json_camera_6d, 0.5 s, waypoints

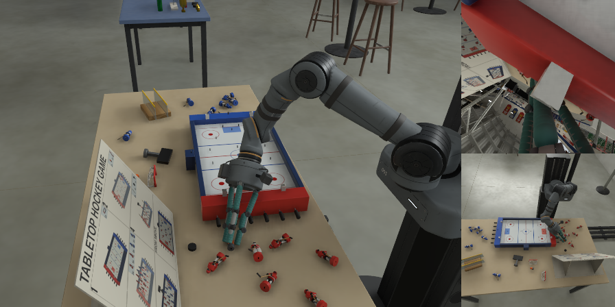R 2 217 971, -23 95 -23, 19 28 94, 21. Base. Camera 739, 1 -83 -55
{"arm": {"position": [0.002, 0.217, 0.971], "rotation": [-0.954, -0.172, 0.246, 0.193, 0.276, 0.942], "gripper": 0.021}, "base": [0.000, 0.000, 0.000]}

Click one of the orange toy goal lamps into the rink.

{"arm": {"position": [0.002, 0.193, 0.956], "rotation": [-0.954, -0.172, 0.246, 0.193, 0.276, 0.942], "gripper": 0.016}, "base": [0.000, 0.000, 0.000]}
